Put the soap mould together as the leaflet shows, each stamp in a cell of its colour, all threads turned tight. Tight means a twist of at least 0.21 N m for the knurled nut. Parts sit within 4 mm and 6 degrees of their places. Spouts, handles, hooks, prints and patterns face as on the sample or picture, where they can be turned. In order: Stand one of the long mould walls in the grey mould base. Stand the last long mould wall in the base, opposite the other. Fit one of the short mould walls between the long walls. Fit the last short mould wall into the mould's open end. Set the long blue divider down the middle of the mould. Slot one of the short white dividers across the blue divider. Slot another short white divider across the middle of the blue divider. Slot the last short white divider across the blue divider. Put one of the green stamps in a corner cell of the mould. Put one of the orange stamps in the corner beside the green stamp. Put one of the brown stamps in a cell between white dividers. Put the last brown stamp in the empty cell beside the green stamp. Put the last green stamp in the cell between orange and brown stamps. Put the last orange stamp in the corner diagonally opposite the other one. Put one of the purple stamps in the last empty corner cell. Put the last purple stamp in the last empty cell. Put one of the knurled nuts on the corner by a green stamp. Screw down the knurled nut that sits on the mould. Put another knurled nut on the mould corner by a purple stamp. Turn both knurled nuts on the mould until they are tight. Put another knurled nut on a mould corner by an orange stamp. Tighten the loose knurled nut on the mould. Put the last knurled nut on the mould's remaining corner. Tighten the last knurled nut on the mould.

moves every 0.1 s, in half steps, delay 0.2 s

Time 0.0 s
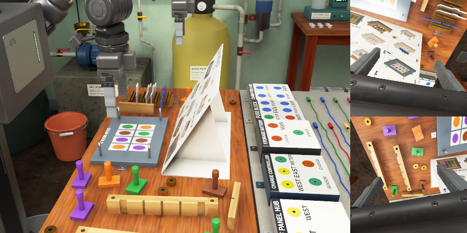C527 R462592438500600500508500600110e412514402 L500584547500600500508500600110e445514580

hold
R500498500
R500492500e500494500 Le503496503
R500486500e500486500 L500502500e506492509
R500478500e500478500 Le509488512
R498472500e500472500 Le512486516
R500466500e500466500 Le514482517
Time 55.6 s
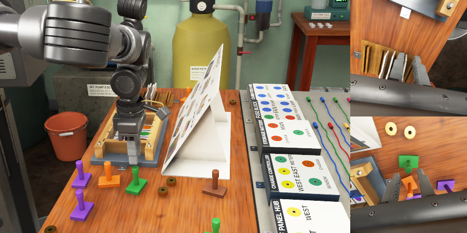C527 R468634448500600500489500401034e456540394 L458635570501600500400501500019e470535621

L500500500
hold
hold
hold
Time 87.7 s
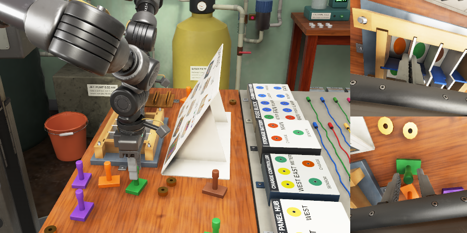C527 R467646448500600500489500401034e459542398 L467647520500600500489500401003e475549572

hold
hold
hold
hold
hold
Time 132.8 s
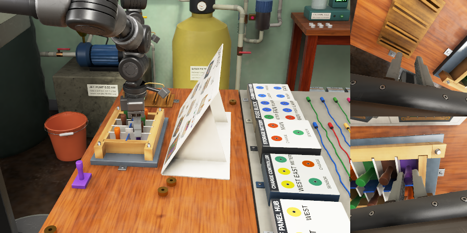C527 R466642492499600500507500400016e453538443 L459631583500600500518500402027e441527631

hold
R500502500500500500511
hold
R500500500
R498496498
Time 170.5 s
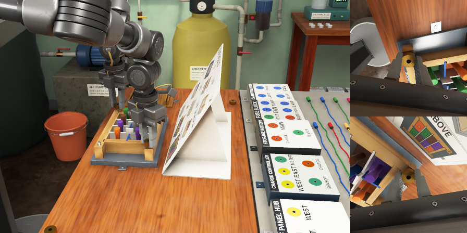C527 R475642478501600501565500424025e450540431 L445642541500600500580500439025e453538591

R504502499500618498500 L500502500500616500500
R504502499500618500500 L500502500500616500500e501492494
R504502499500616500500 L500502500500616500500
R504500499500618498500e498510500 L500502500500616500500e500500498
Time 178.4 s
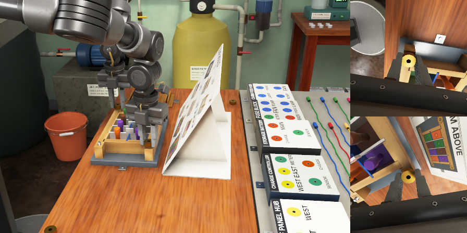C527 R475642477500600501589500454025e451540431 L445642541500600500597500474025e452542593

R504500501500618498500 L500502500500616500500e503478485
R504500501500618498500 L500502500500616500500
R504500499500618498500 L500502500500618498500e504470481
R506500499500618500500e495522497 L500502500500616500500
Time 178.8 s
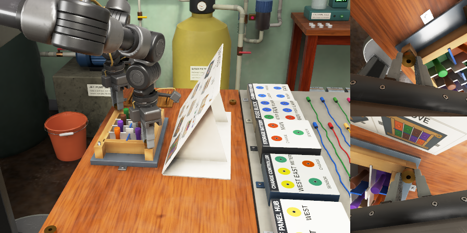C527 R475642478501600501531500405025e449545429 L445642541500600500550500414025e453538591

R506500499500620498500e498506500 L502502500500616500500e502498500
R505500497500620498500 L502502500500616500500
R505500497500618498500e503494503 L502502500498616500500e497508507
R503500497500618498500 L502502500500618500500e500500502
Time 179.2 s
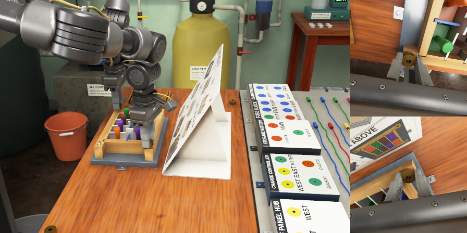C527 R475642478501600500455500411025e448549429 L445642541500600500475500403025e453533588

R503500497500618498500e503490503 L502500498500616500500
R503500497500620498500 L500500498498616500500e499504506
R503500495500616500500e503490503 L500500498498616500500
R503500495500618500500 L500500498498616500500e499502506
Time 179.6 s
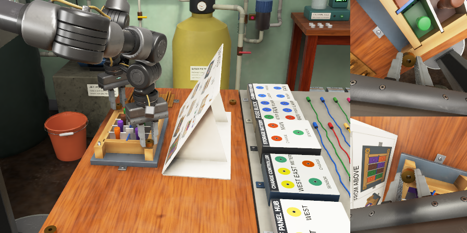C527 R475642478500600499405500469025e449549430 L445642541500600500413500450025e453534588

R501500496500616500500e503492503 L500500498500616500500e499506506
R501500496500618500500 L500500498500614500500
R501500496500618500500e502498500 L500500498500616500500e501502504
R501500496500620500500e500500500 L500500498500618500500e502502502
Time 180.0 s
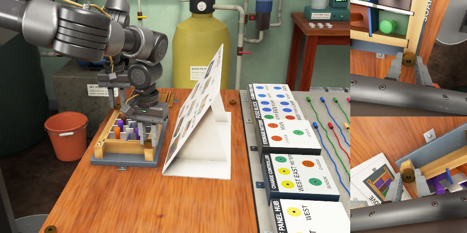C527 R475642478500600499411500545025e449548430 L445642541500600500403500525025e453534588

R499500496500616500500 L500500498500616500500
R500500498500618500500 L500500498500618500500
R500500498500612500500 L500500498500610500500
R500500498500576500500 L500500498500574500500
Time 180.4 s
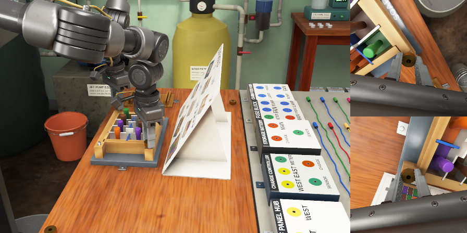C527 R475642478499600499469500595025e449549430 L445642541500600500449500586025e453534588

Re500500498
L500500498500506500500
hold
hold
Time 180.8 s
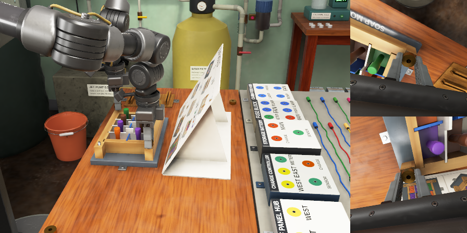C527 R475642478499600500512500599025e448552429 L445642541500600500489500599025e453532586

R500498498500500500512 L500500498500500500512
hold
hold
L500498500
hold
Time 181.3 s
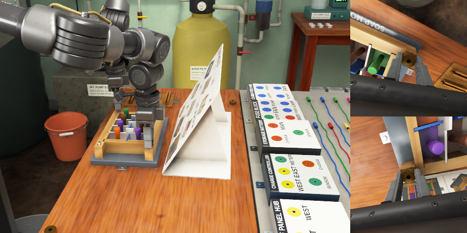C527 R475642478499600500512500599026e448551429 L445642541500600500490500599033e453532586

hold
R500500502500476500500 L500500502500476500500
R500500500500434500500 L500500500500434500500
R500500500500400500500 L498500500500400500500
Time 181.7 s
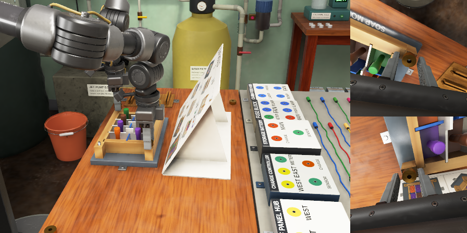C527 R475642477499600500512500599037e448551429 L445642541500600500490500599037e453531586

R498500500500386500500 L498500500500386500500e499518513
R498500502500384500500 L498502500500384500500
R500498500500384500500e508472508 L500500500500384500500
R500500500500384500500 L500500500500384500500
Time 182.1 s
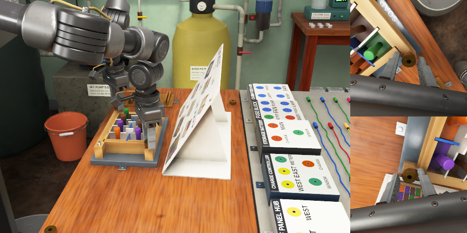C527 R475642477499600499457500590037e449549430 L445642541500600500438500578037e453535589

R502500500500384500500 L500500500500384500500
R500500500498384500500e507472511 L500500500500384500500
R500498500500384498500 L500500500500384500500
R500498500500384500500 L500500502500384500500
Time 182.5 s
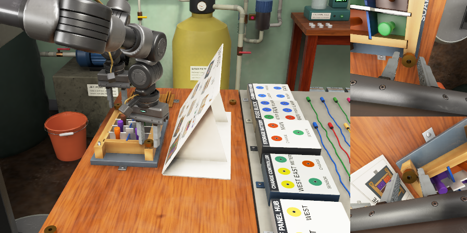C527 R475642477500600499406500534037e450544431 L445642541500600500401500512037e453539591

R498500500500384500500e507470513 L498500500500384500500
R500500500500384500500 L500500500500382500500
R500500500500384500500 L500500500500382500500e497514505
R500500500500384500500 L500500502500384500500
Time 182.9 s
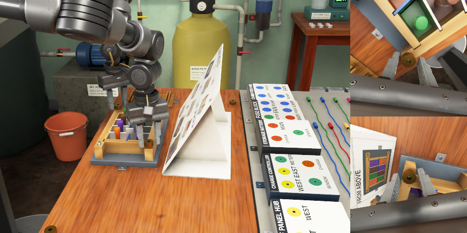C527 R475642477501600499410500457037e451538433 L445642541500600500421500439037e452544594

R500500500500382500500 L500500498500384500500
R500498500500384498500e501488504 L500500498500384500500e500502500
R500498500500384498500e501504496 L500500500500384500500
R500500500500384500500 L500498500500384500500e500500500
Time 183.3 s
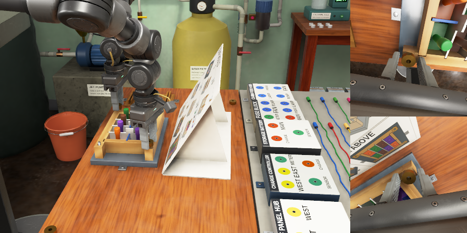C527 R475642477501600500466500406037e452533436 L445642541500600500488500401037e451547596

R500500500500382500500e499504496 L498500500500382502500e502494498
R500500502500384500500 L500500500500384500500
R498500500500384500500e499504496 L500500500500384500500e500502498
R498500500500384500500e500502498 L498500500500384500500e501496496
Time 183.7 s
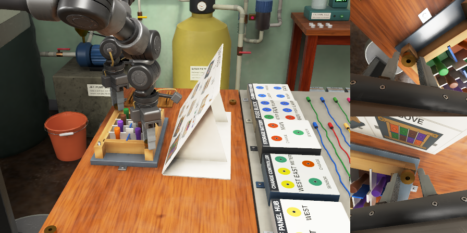C527 R476642477501600501543500410037e452533435 L445642541500600500562500422037e451547596

R498498500500384500500e499504496 L500498500500384500500
R500500500500384500500e500500502 L500500500500384500500
R500500500500384500500e501498504 L500502500500384502500e500502498
R500500500500384500500e500502502 L500500500500384500500e501496496
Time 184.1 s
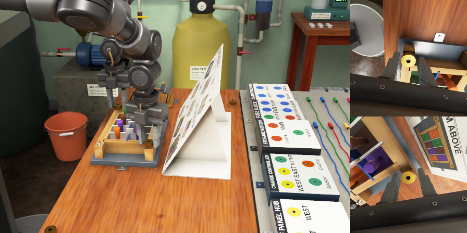C527 R475642478500600502594500467037e452533435 L445642541500600500599500488037e451546595

R500498500500384500500 L500498500500384500500
R500500498500408500500 L498500500500408500500
R498500500500448498500 L500500500500448500500
hold
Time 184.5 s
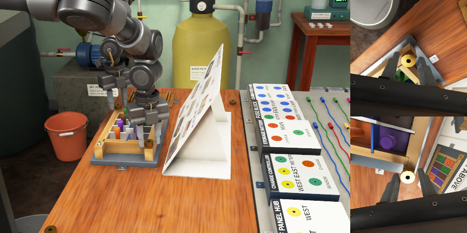C527 R475642477499600501590500543037e452533436 L445642541500600500579500562037e451547596

hold
R502500498500500500463 L500500498500502500463
hold
R500500500
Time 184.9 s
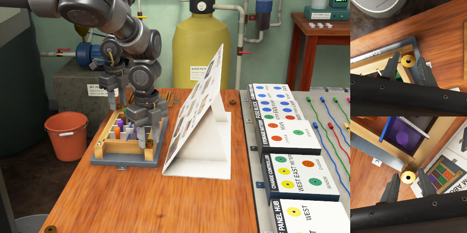C527 R475642478500600501578500562037e452531437 L445642541500600500563500578037e451549596

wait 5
L498502500
R500502502
R500502502500524500500 L498502500500522500500e502494500
R500502502500566500500 L498502500500564500500
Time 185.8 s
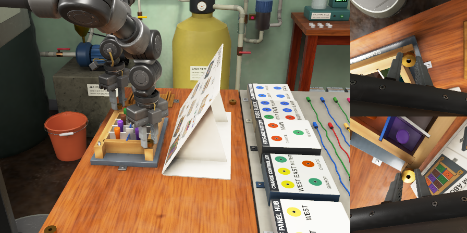C527 R475642477499600501578500562025e452531437 L445642541500600500563500578025e451549596

R500502502500602500500 L498502500500600500500e505480495
R500502502500616500500 L498502500500616500500
R500502502500618500500 L500502500500618500500e505476487
R502502502502616500500 L500502500500616500500
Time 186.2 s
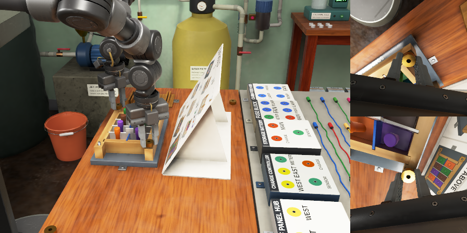C527 R475642477500600501595500531025e452534435 L445642541500600500586500551025e451547595

R503502503502618500500 L500502500500616500500
R503502503502616500500 L500502500500616500500e504478491
R505502503502618500500 L500502500500616500500
R504502501502618500500 L500502500500616500500
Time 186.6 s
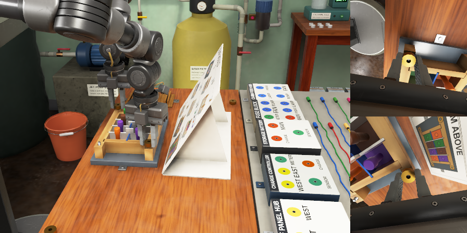C527 R475642477500600501589500454025e451539432 L445642541500600500597500474025e452542593

R504502501502618500500 L500502500500616500500e503478487
R506502501502618500500 L500502500500618500500
R506502501502618498500 L502502500500616500500
R506500499502618498500 L502502500500616500500
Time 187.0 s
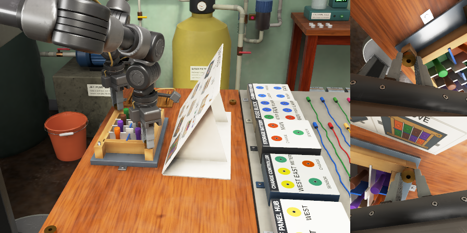C527 R475642478501600500531500405025e449545430 L445642541500600500551500414025e453538591

R506500499502618498500e497510497 L502502500500616500500e501492494
R505500497502620498500e500502498 L502502500500618500500
R505500497500618498500e502494502 L502500500500616500500e498498498
R505500497500618498500e500500500 L502500500500616498500e498504502
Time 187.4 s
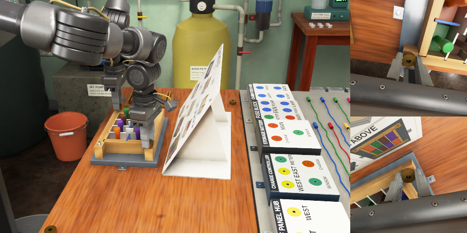C527 R475642478501600499455500411025e448549429 L445642541500600500475500403025e453535589

R505500495500618498500e503492503 L502500498500616498500
R503500495500618498500 L502500498500616498500e500502498
R503500495500618498500e503494503 L502500498500616500500
R503500495500620498500 L502500498500618500500e500500500
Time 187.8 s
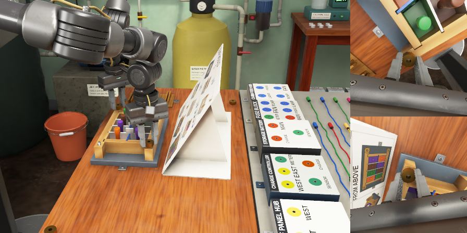C527 R475642478500600499405500469025e449549430 L445642541500600500414500450025e453534588

R501500496500618498500e502492502 L500500498500616498500e499506504
R501500496500618498500 L500500498500616500500
R501500496500616498500e502494500 L500500498500616500500e500502500
R499500496500616500500e500498498 L500500498500616500500e501506504
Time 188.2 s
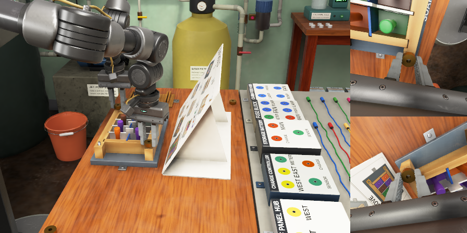C527 R475642478499600499411500546025e449548430 L445642541500600500403500526025e453534588

R499500496500618500500 L500500498498616500500
R499500496498618500500 L500500498498616500500
R497500497500594500500 L500500498500594500500
R498500498500552500500 L498500498500552500500
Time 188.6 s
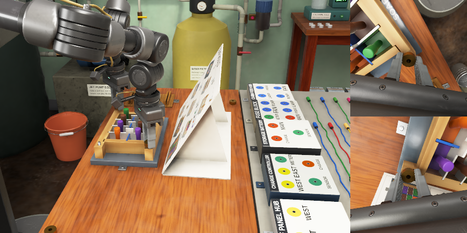C527 R475642478499600500470500595025e449549430 L445642541500600500449500586025e453534588

hold
hold
hold
R498500498500500500512 L498500498500500500512
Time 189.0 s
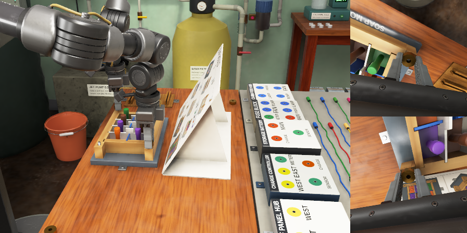C527 R475642478499600500512500599025e448552429 L445642541500600500489500599025e453532587

R498498498
hold
L500498500
hold
hold
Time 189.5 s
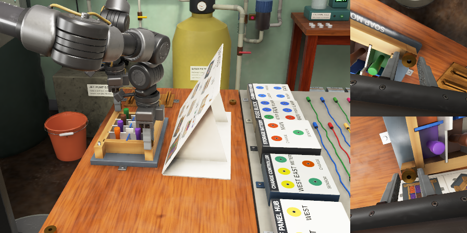C527 R475642477499600500512500599037e448552429 L445642541500600500490500599037e453532587

R500500502498476500500 L500500502500476500500
R500500500498434500500e505480505 L500500502500434500500
R500500500500400500500 L498500500500400500500
R500498500500386500500 L498500500500386500500
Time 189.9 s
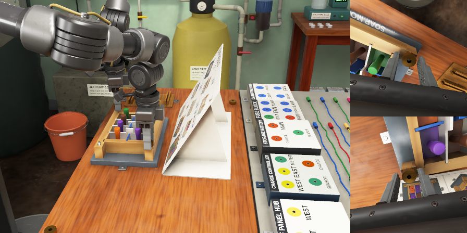C527 R475642477499600500508500600037e448551429 L445642541500600500486500599037e453532587

R500500500500384500500 L500500500500384500500e498522517
R500500500500384500500 L500500500500384500500
R500500500500384500500e509470510 L500500500500384500500
R500498500500384500500 L500500498500384500500
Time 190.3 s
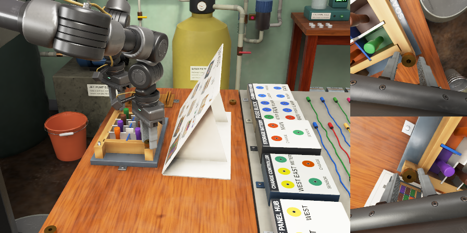C527 R475642477499600499440500580037e449547430 L445642541500600500424500565037e453537590

R500498500500384500500 L500500500500384500500e497520513
R500500500500384500500 L500500500500384498500
R500500502500384500500 L500500500500384500500
R500500500500384498500e507472513 L498500500500384500500
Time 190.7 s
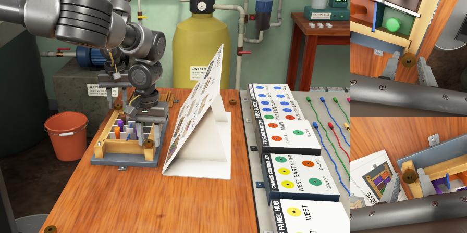C527 R475642477500600499401500514037e451542432 L445642541499600500400499492037e452541593

R500498500500384498500 L500500500500384500500
R500500500500384500500 L500500500500384500500
R500500500500384500500 L500500500500384500500e497514505
R500500500500384500500e501486506 L500500500502384500500e501498496
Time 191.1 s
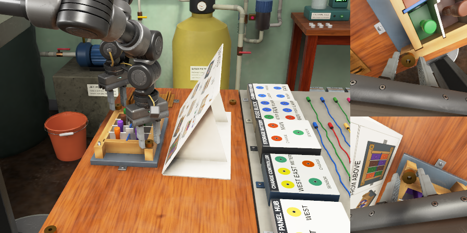C527 R476642477501600499420501440037e452536434 L445642541500600499435500424037e451546595

R500498500500384500500e500494500 L500500498500384500500e503492493
R498500500500384500500e499502496 L500500498500384500500
R500500500500386498500e500500498 L498500500500386502500e500500502
R500500500500384498500e500498500 L500500502500382502500e502494498
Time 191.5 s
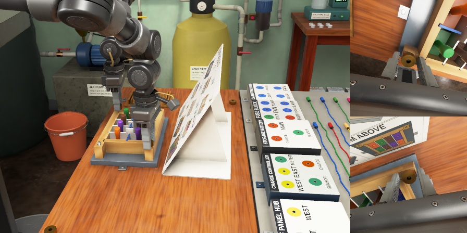C527 R475642478501600500486501401037e452533435 L445642541500600500508500400037e451547595

R500500500498408500463 L500500502500384500500
R500500500500450500500 L500500500500384500500e500498500
L498500500500384500500e500500500
R500500498500498500500 L500498500500384500500
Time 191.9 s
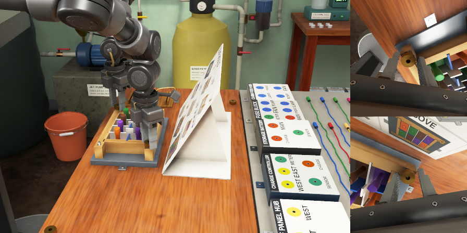C527 R475642477501600501556500417037e452533435 L445642541500600500576500435037e451547595

L498500500500408500500
L500500498500448500500
hold
hold
